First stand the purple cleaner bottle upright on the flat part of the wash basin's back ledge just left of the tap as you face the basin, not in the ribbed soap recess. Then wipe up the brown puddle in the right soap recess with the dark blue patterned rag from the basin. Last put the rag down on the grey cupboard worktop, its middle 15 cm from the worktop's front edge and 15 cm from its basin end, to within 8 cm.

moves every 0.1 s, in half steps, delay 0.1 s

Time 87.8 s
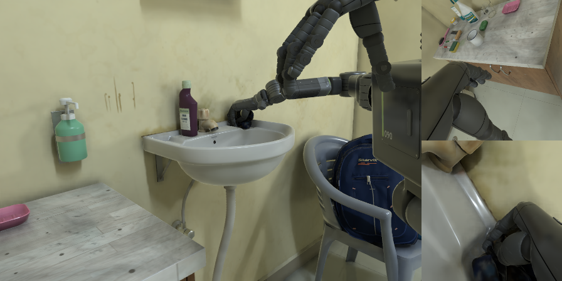C513 R522557555473589537412462529000t506554618i521542621m505562629r487548621l473548609e634519546 L542506341500600500600500495096t515512623i521394624m504394625r487393622l472396602e588500278

R515508473i499493497 L500498500
R520508473i498494497
R522508474i499492496
R524508478
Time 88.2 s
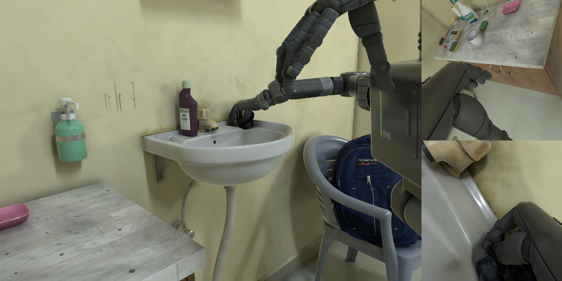C513 R526557550473589537412461529000t506555618i522543622m505563629r487548621l473548609e637519545 L542506341500600500600500495096t515512623i521394624m504394625r487393622l472396602e589501278

R522508480t512517491i498493496m499481491
R514506486t513518490i500490495
R505506494t514519490m501480491
hold
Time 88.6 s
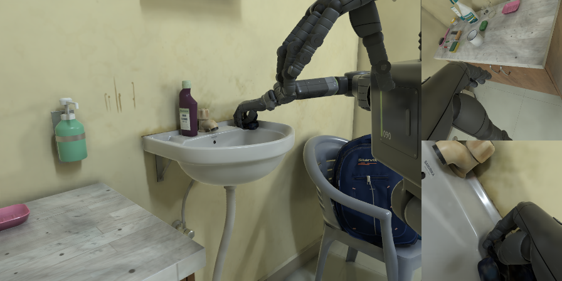C513 R529557547473589536412462529000t504555618i519545623m502563629r487548621l473548609e639519544 L542506341500600500600500495096t515512623i521394624m504394625r487393622l472396602e589501278

hold
R500486500i501489494
R501462498
R500432494t514517492i501491496m502481491e502506501
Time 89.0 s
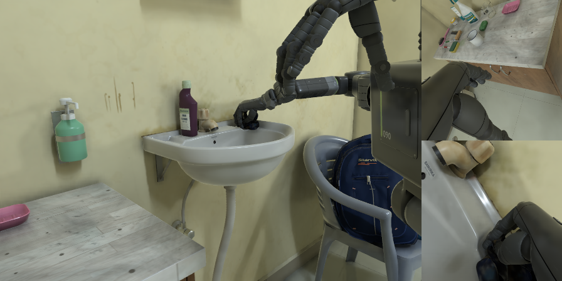C513 R529554547474589536412462529000t504555618i520544622m503563629r487548621l473548609e639519544 L542506341500600500600500495096t515512623i521394624m504394625r487393622l472396602e589501278

R501414490t512509497i500496499m501484493e490510502
R500402482498498499500t512503501i501499500m501486494l500501500
R499400473497498497500
R499406457491496495500t512503500
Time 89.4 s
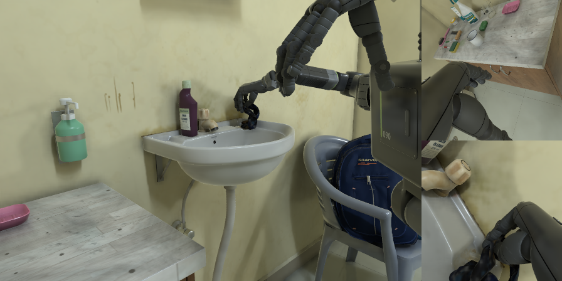C513 R530535543474590535411463528000t505554618i520545623m504563630r487548621l473549609e636520545 L542506341500600500600500495096t515512623i521394624m504394625r487393622l472396602e588501278

R498414443488494493500
R495424431484492491500
R494432420482490490500
R495440415479488490500
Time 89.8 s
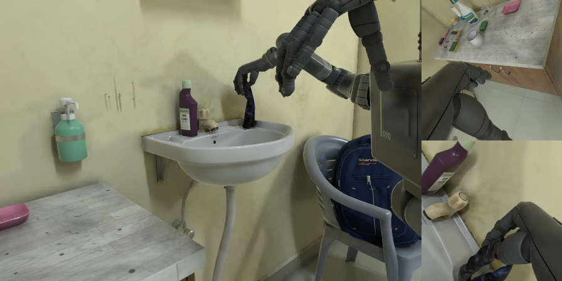C513 R530519529477595523408471527000t505554618i520544623m504563630r487548621l473549609e622518547 L542506341500600500600500495096t515512623i521394624m504394625r487393622l472396602e588501278

R495444415478488489500
R495450422481490489500
R495456431484492491500
R497468448487494494500
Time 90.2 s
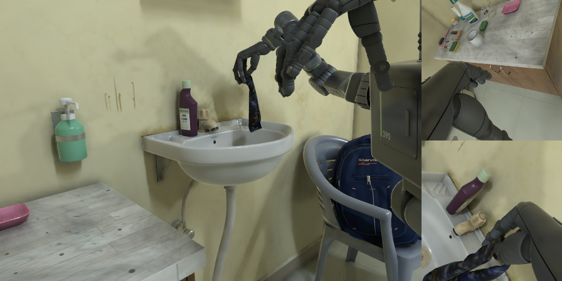C513 R529509512483598508405481523000t505554618i520544623m504563630r487548621l473549609e606513546 L542506341500600500600500495096t515512623i521394624m504394625r487393622l472396602e588501278

R498478465491496495500
R499488483
R500494494
hold
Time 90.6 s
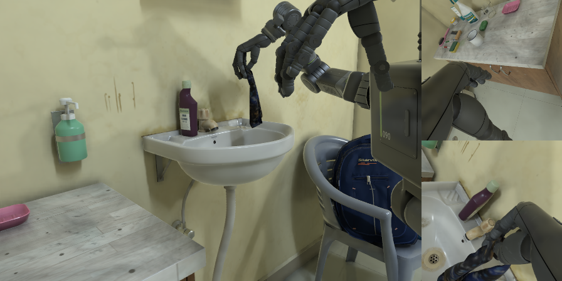C513 R529506507485599504404484522000t505554618i520544623m504563630r487548621l473549609e601511545 L542506341500600500600500495096t515512623i521394624m504394625r487393622l472396602e588501278

hold
hold
hold
hold
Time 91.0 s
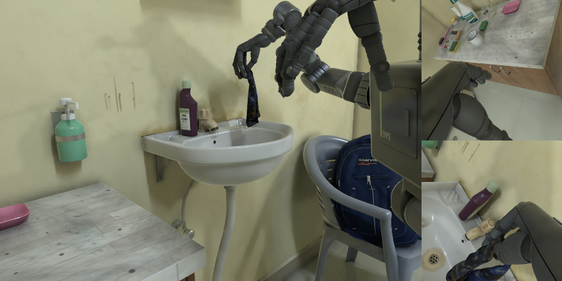C513 R529506507485599504404484522000t505554618i520544623m504563630r487548621l473549609e601511545 L542506341500600500600500495096t515512623i521394624m504394625r487393622l472396602e588501278

hold
hold
hold
hold
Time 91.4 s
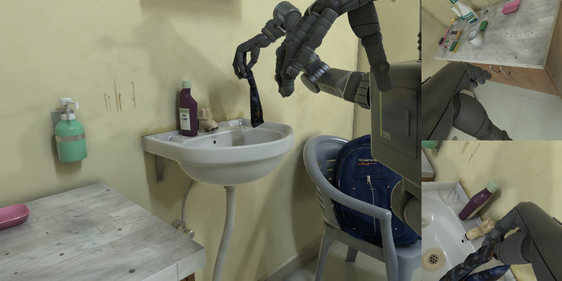C513 R529506507485599504404484522000t505554618i520544623m504563630r487548621l473549609e601511545 L542506341500600500600500495096t515512623i521394624m504394625r487393622l472396602e588501278

hold
hold
hold
hold
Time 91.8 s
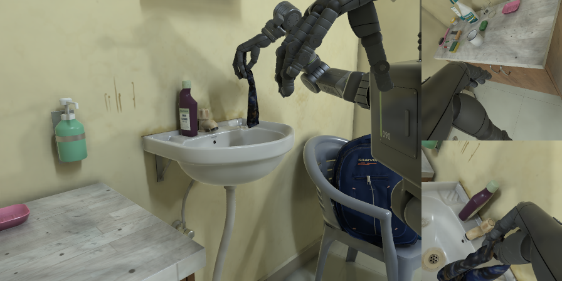C513 R529506507485599504404484522000t505554618i520544623m504563630r487548621l473549609e601511545 L542506341500600500600500495096t515512623i521394624m504394625r487393622l472396602e588501278

hold
hold
hold
hold
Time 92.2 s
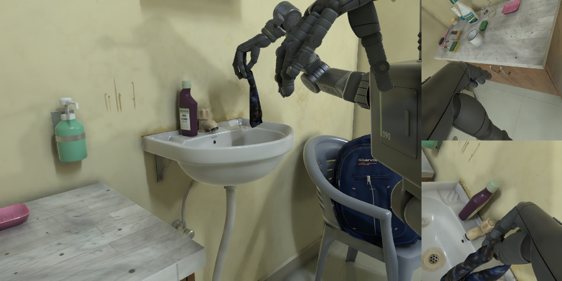C513 R529506507485599504404484522000t505554618i520544623m504563630r487548621l473549609e601511545 L542506341500600500600500495096t515512623i521394624m504394625r487393622l472396602e588501278

hold
hold
hold
hold
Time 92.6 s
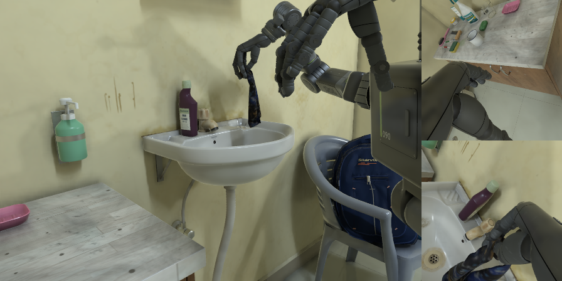C513 R529506507485599504404484522000t505554618i520544623m504563630r487548621l473549609e601511545 L542506341500600500600500495096t515512623i521394624m504394625r487393622l472396602e588501278

hold
hold
hold
hold
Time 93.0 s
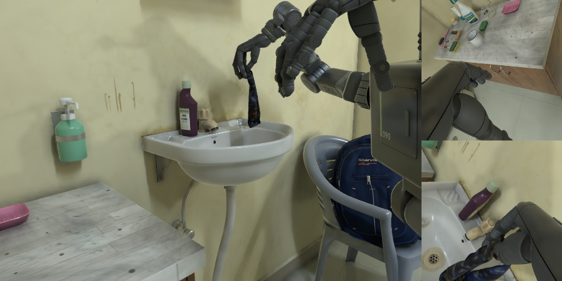C513 R529506507485599504404484522000t505554618i520544623m504563630r487548621l473549609e601511545 L542506341500600500600500495096t515512623i521394624m504394625r487393622l472396602e588501278

hold
hold
hold
hold
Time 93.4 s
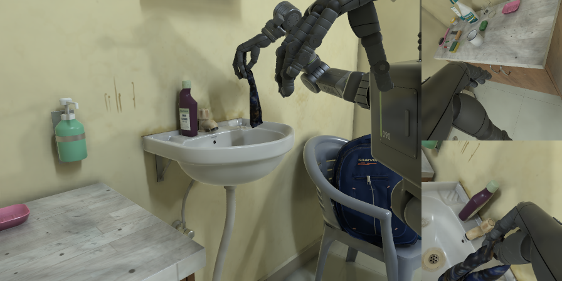C513 R529506507485599504404484522000t505554618i520544623m504563630r487548621l473549609e601511545 L542506341500600500600500495096t515512623i521394624m504394625r487393622l472396602e588501278

hold
hold
hold
hold
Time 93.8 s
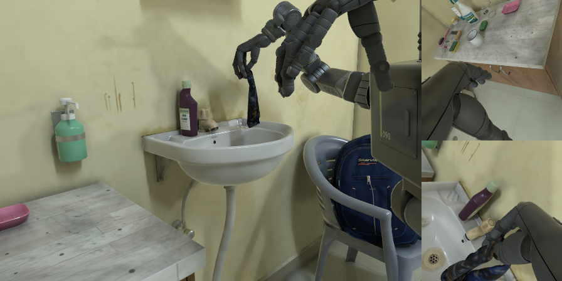C513 R529506507485599504404484522000t505554618i520544623m504563630r487548621l473549609e601511545 L542506341500600500600500495096t515512623i521394624m504394625r487393622l472396602e588501278

hold
hold
R495500512504494501500
R491502526509488502500
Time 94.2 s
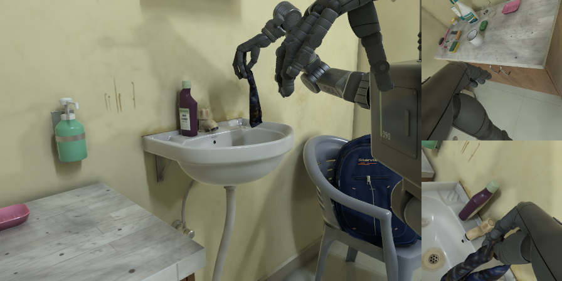C513 R529506508485599505403484521000t505554618i520544623m504563630r487548621l473549609e602511545 L542506341500600500600500495096t515512623i521394624m504394625r487393622l472396602e588501278

R487504544513480503500
R485504555517476504500
R483506561520472507500t511505499i500498499m500485493
R483506564522470505500t512508497i500497498m500484492
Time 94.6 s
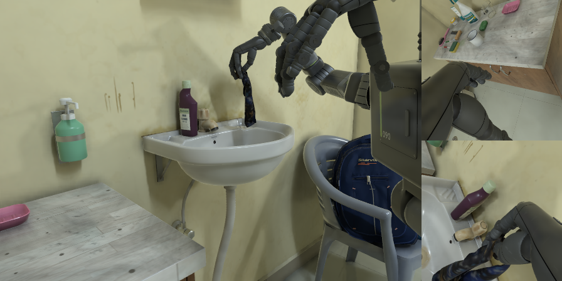C513 R525507519480597514402480502000t505554618i520544622m504563630r487548621l473549609e608514546 L542506341500600500600500495096t515512623i521394624m504394625r487393622l472396602e588501278

R482506565522470505500t512511496i500495498m500483492
R480506567522470505500t513514494i499494497m501482492
R480506567523470506500t513517491i499493496m501481491l500499500
R482506565523470506500t513520489i499491495m501480490
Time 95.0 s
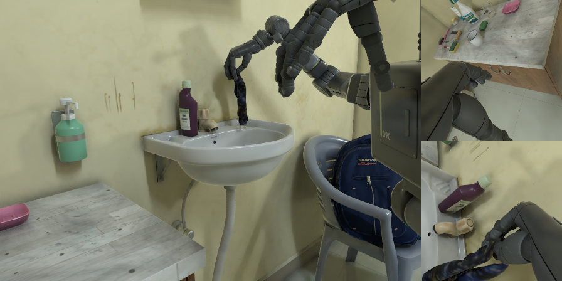C513 R521508534473593524405478478000t505554618i520544622m504563629r487548621l473549609e614516547 L542506341500600500600500495096t515512623i521394624m504394625r487393622l472396602e589501278

R484506560522472505500
R486504554519476505500
R488502539515482504500t513517492i500492496m501481491
R492502525510488503500t512510496i500496498m500484492
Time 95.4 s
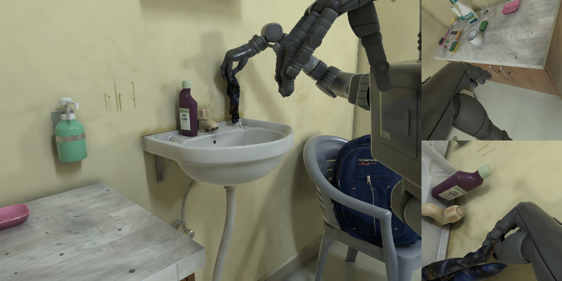C513 R518509545464588530411478459000t504554618i519545622m504563629r487548621l473548609e617517547 L542506341500600500600500495096t515512623i521394624m504394625r487393622l472396602e588501278

R497500510t512503501i501499500m500486494
R499498504503498500500
Rt512503500
R500498497
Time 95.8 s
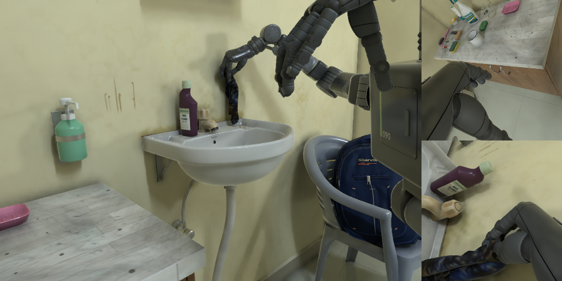C513 R517510547463588531413479456000t505554619i520545623m503563630r487548621l473548609e617517547 L542506341500600500600500495096t515512623i521394624m504394625r487393622l472396602e588501278

Rm501485493r500499500
hold
hold
R498498499
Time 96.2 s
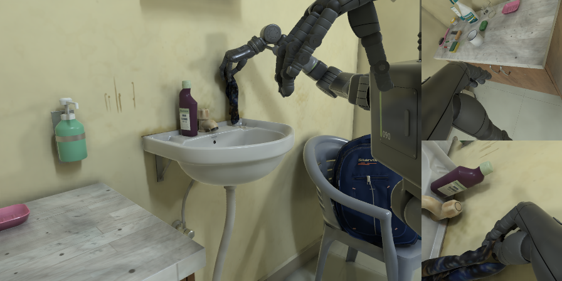C513 R517510547463588531413479456000t505554618i520544623m503563629r487547621l473548609e617517547 L542506341500600500600500495096t515512623i521394624m504394625r487393622l472396602e588501278

R498500499
R500518500
R502540501
R503558503
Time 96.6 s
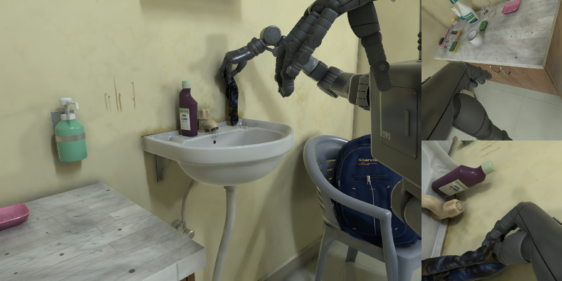C513 R517513547463588532413479456000t505554618i520544623m503563629r487547621l473548609e619517547 L542506341500600500600500495096t515512623i521394624m504394625r487393622l472396602e588501278

R503566503
R502566504e535508498
R500564503e528510500
R498560499
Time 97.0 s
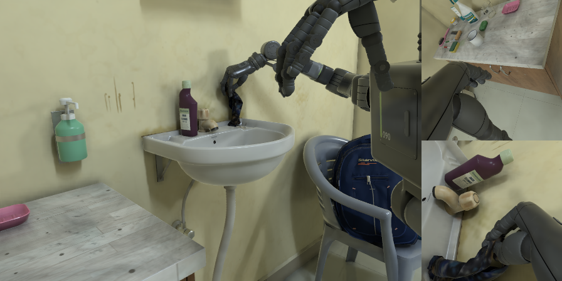C513 R518528548463588532413480456000t505554618i520544623m503563629r487547621l473548609e627519547 L542506341500600500600500495096t515512623i521394624m504394625r487393622l472396602e588501278

R498554499
R502548501498498499500
R505540507
R512526513500500500500
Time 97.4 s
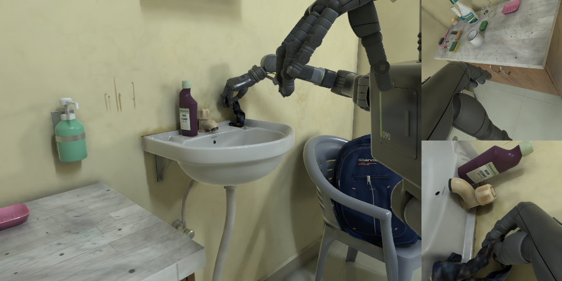C513 R518538549463588531413479455000t505554618i520544623m503563629r487547621l473548609e631519546 L542506341500600500600500495096t515512623i521394624m504394625r487393622l472396602e588501278

R518514515
R509502505
R492498491
R479498482
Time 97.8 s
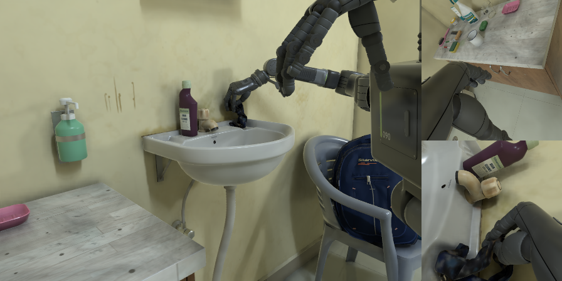C513 R520540550463588531413479456000t505554618i520544623m503563629r487547621l473548609e633519546 L542506341500600500600500495096t515512623i521394624m504394625r487393622l472396602e588501278

R474498478
R479494482
R488490487
R500486500
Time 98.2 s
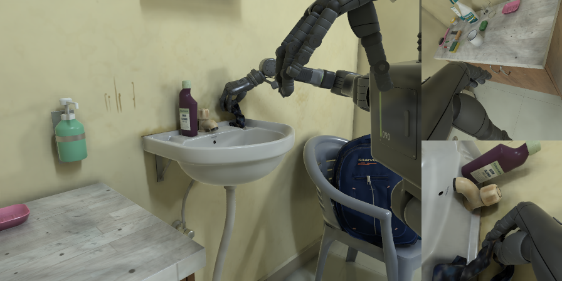C513 R516539547463588531413479456000t505554618i520544623m503563629r487547621l473548609e629519547 L542506341500600500600500495096t515512623i521394624m504394625r487393622l472396602e588501278

R512482510
R518476515
R515468510
R508450499
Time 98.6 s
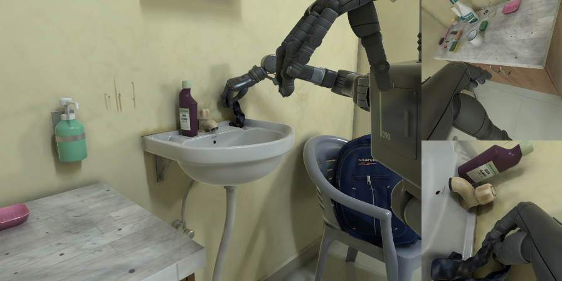C513 R519534549463588531413479456000t505554618i520544623m503562629r487547621l473548609e630519546 L542506341500600500600500495096t515512623i521394624m504394625r487393622l472396602e588501278

R502430488
R501410477498502499500
R501400467496506499500
R504412451488516498500
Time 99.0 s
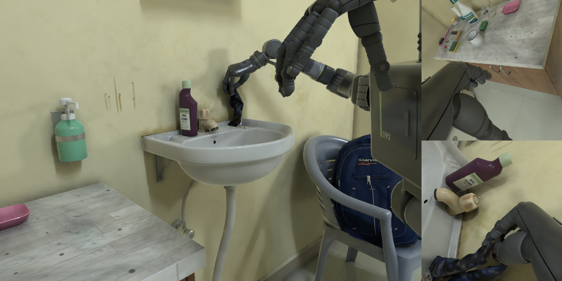C513 R520517545464588530412479457000t505554618i520544623m503562629r487547621l473548609e623518547 L542506341500600500600500495096t515512623i521394624m504394625r487393622l472396602e588501278

R509434437481526495500
R514460431478530495500
R515478429478532495500t512507498i500497499m501485493
R515488432477532494500t512511496i500496497m501484492
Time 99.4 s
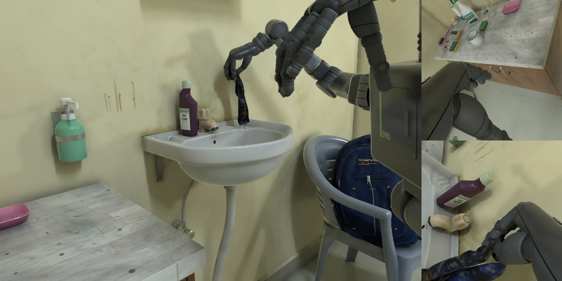C513 R523508532472593524405477479000t505554618i520544623m503563629r487547621l473548609e615516547 L542506341500600500600500495096t515512623i521394624m504394625r487393622l472396602e588501278

R514490433477532494500t512514495i499494497m501483492
R514492433477532494500t513516492i499493496m501482491e467486496
R514492433477530494500t513519490i499491496m501480491e465484494
R513492438478528495500t514520489i499490495e467484493
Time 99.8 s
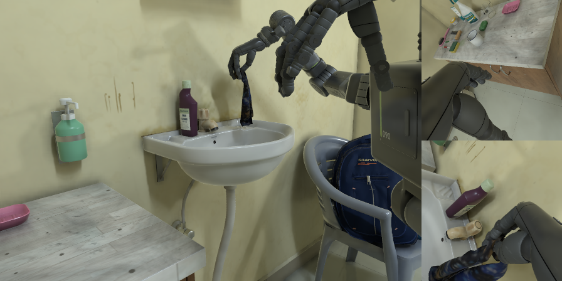C513 R527506517481597513402480505000t505554618i521544622m502563629r487547621l473548609e608514546 L542506341500600500600500495096t515512623i521394624m504394625r487393622l472396602e589500278

R511494447481526495500m502480490
R509494458485520496500
R506496471490514497500
R503498484t513515493i499493496m503482491
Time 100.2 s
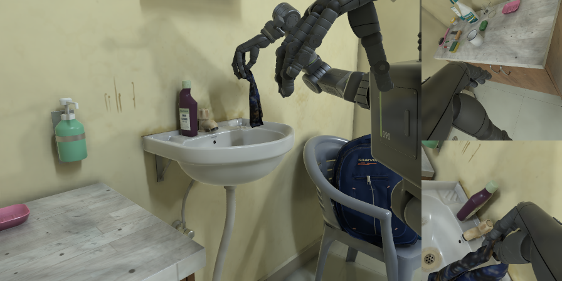C513 R529506508485599505404484521000t505555618i520544622m502563629r487547621l473548609e602511545 L541506341500600500600500495096t515512623i521394624m504394625r487393622l472396602e588501278

R501498496497502500500t512507498i500497499m503484493
R500498500t511503500i500499500m502485494
hold
hold
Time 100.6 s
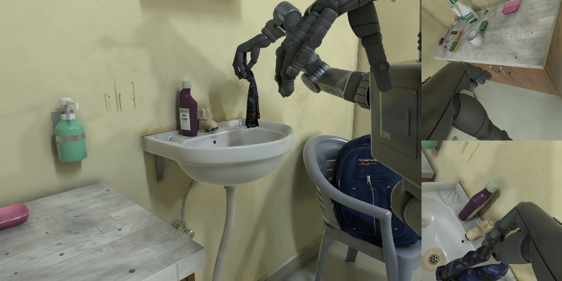C513 R529506508485599504404484523000t505554619i520545623m502562630r487547621l473548609e602511545 L542506341500600500600500495096t515512623i521394624m504394625r487393622l472396602e588501278

hold
hold
hold
hold
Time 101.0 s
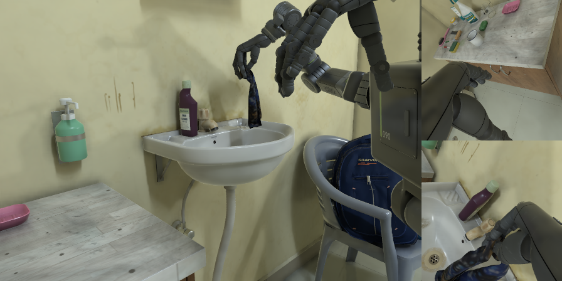C513 R529506508485599504404484522000t505554619i520545623m502562630r487547621l473548609e602511545 L542506341500600500600500495096t515512623i521394624m504394625r487393622l472396602e588501278

hold
hold
hold
hold
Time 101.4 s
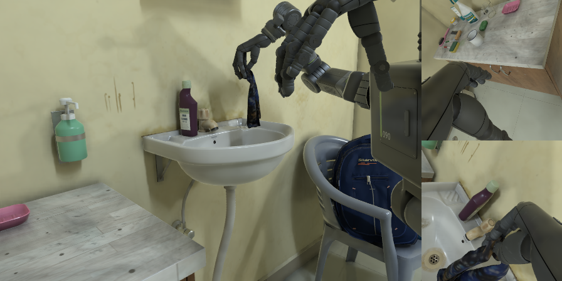C513 R529506508485599504404484522000t505554619i520545623m502562630r487547621l473548609e602511545 L542506341500600500600500495096t515512623i521394624m504394625r487393622l472396602e588501278

hold
hold
hold
hold
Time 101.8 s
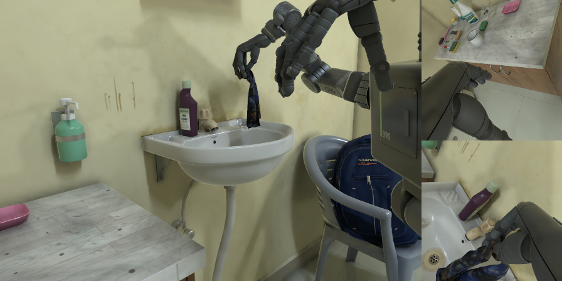C513 R529506508485599504404484522000t505554619i520545623m502562630r487547621l473548609e602511545 L542506341500600500600500495096t515512623i521394624m504394625r487393622l472396602e588501278

hold
hold
hold
hold
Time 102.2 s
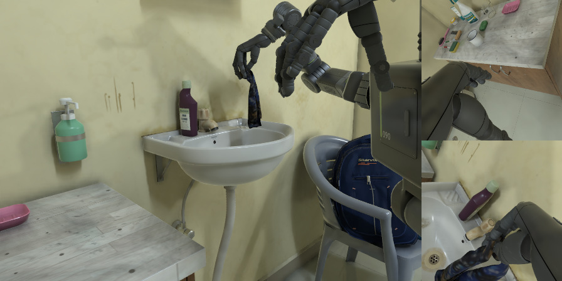C513 R529506508485599504404484522000t505554619i520545623m502562630r487547621l473548609e602511545 L542506341500600500600500495096t515512623i521394624m504394625r487393622l472396602e588501278

hold
hold
hold
hold
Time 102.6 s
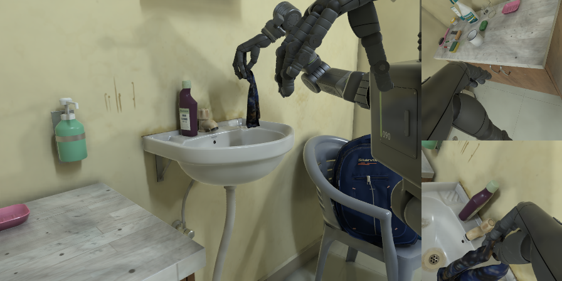C513 R529506508485599504404484522000t505554619i520545623m502562630r487547621l473548609e602511545 L542506341500600500600500495096t515512623i521394624m504394625r487393622l472396602e588501278

hold
hold
hold
hold
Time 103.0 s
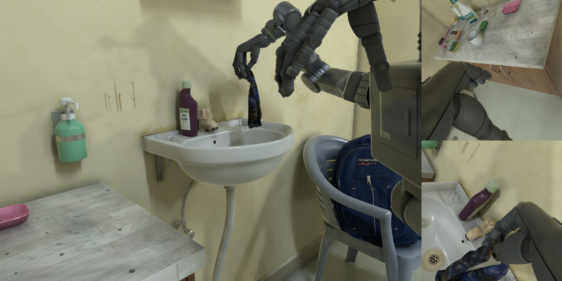C513 R529506508485599504404484522000t505554619i520545623m502562630r487547621l473548609e602511545 L542506341500600500600500495096t515512623i521394624m504394625r487393622l472396602e588501278

hold
hold
hold
R498498496
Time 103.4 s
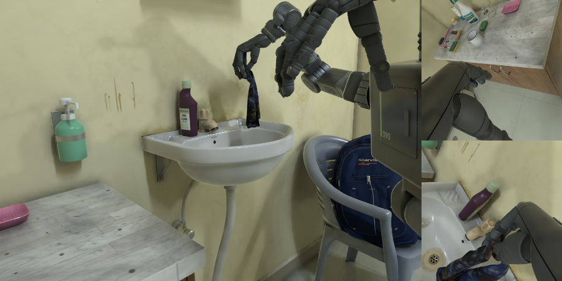C513 R529506508485599504404484522000t505554619i520545623m502562630r487547621l473548609e602511545 L542506341500600500600500495096t515512623i521394624m504394625r487393622l472396602e588501278

R488496480500498500500
R475496458500496503500
R460494435500494506500
R452492418501492508500
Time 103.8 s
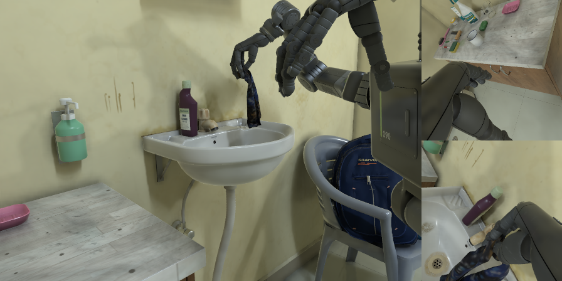C513 R525505500483598504404482520000t505554619i520545623m502562630r487547621l473548609e594509543 L542506341500600500600500495096t515512623i521394624m504394625r487393622l472396602e588501278

R446490405501490508500
R443490403499490507500e420476462
R443490400499492507500e421470454
R443490403501492508500t511506499i500498499m502485493
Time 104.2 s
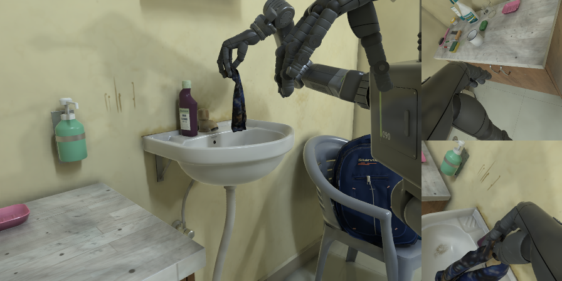C513 R513503480477597502404477514000t505554619i520545623m502562630r487547621l473548609e578504535 L541506341500600500600500495096t515512623i521394624m504394625r487393622l472396602e588501278

R446490402499490510500t511504500m502486493
R443492403499490510500
R443494403499490510500t511507498i499497498m502484493
R445496401501490508500t511505499i499498499m501485493
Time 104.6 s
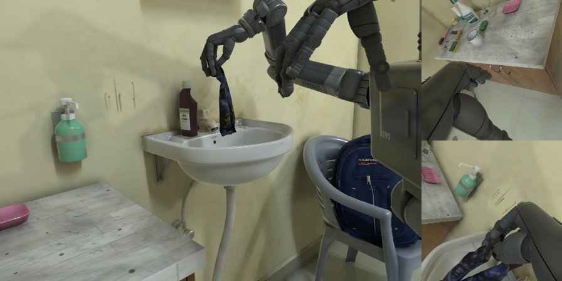C513 R501502459471596501404471507000t505554619i520545623m503563630r487547621l473548609e562500522 L541506341500600500600500495096t515512623i521394624m504394625r487393622l472396602e588501278

R445500401499490510500t511509497i500496498m501484492e443486431
R446504402499492510500t512512495i500494497m501483492e449488431
R447508401499492510500t512515493i499492496m502482491e453494432
R449512402499492507500t513518491i499492496m502481491
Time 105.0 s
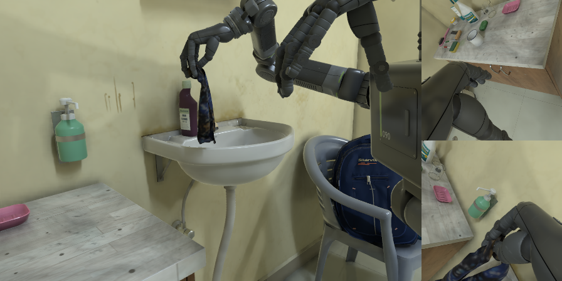C513 R489503437466594499406466501000t505554619i520544622m502563630r487547621l473548609e551498507 L541506341500600500600500495096t515512623i521394624m504394625r487393622l472396602e588501278

R449518405499492507500t513520489i499490495m502480490
R448520404499492510500i501488494
R449526405499492510500
R452528405499492507500e470510420
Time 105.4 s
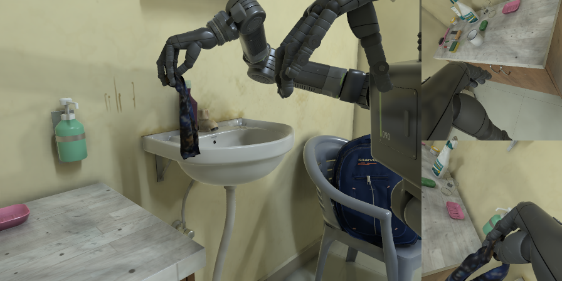C513 R478507417461592497408461495000t504555618i520544622m502563630r487547621l473548609e543500490 L541506341500600500600500495096t515512623i521394624m504394625r487393622l472396602e588501278

R454532406499492507500t514520489e476510423
R454534406498492509500e479514420
R454540409499492507500
R454542409499492507500
